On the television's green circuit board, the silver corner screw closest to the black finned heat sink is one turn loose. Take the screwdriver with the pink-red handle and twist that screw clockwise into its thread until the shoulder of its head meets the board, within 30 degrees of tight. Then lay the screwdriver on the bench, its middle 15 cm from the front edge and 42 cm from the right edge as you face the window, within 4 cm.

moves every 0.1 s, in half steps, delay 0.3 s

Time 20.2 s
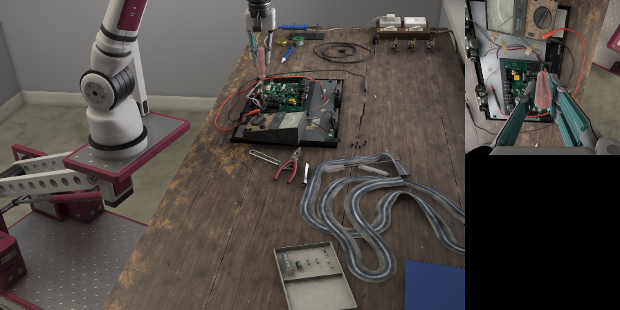C531 R512648632500600502409499541019e445553584

R497514497500596503500
R497514497501598501500
R496514496500598500500
R496514496500596500500
R496514496501596501500
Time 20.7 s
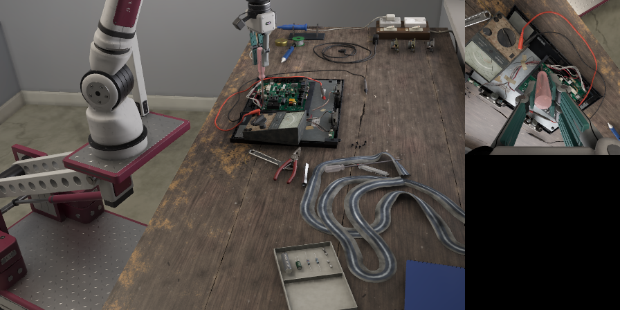C531 R512648632501600502466499594019e442551590

R494514497500596500500
R494514497500596500500
R494516497501596501500
R494516497501598501500
R494516500500598500500
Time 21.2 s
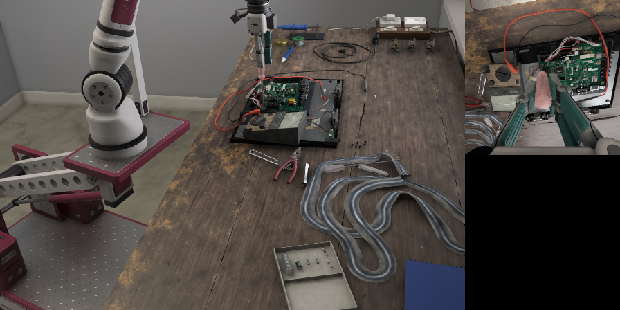C531 R511648631503600500559498581019e439550594

R494516500500598500500
R496516498501596501500
R496516498501596501500
R494516500500598500500
R494516500499596501500
